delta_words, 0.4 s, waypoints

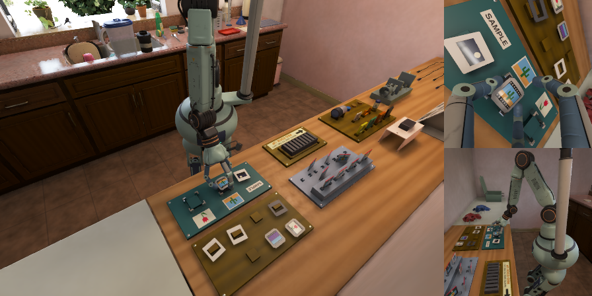R 15 648 509, 32 82 -47, -49 -28 -82, 58, tips 0 -37 147, 31 19 147, -33 19 147. Base. Camera 694, 0 68 73, 100 -1 0

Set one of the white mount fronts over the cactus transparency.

R left 2 down 6 away 1 close 1t500499500i500500500m500500500 B500500500
